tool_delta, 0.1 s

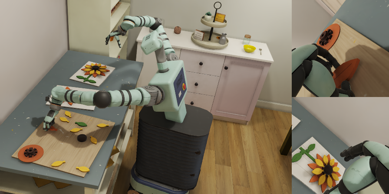R -134 874 1897, 0 100 0, -94 0 34, 81, tips 13 -10 103, 18 89 104, 3 90 105. L -427 1144 1305, -1 100 -1, 29 1 96, 17, tips 14 -19 90, 14 -59 91, 5 -37 55. Base. Camera 1173, 6 56 83, 100 -10 0

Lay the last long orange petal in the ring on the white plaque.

R500500500t500500500 L505538499500500518485t500497499i501504500m500500501 B500500500
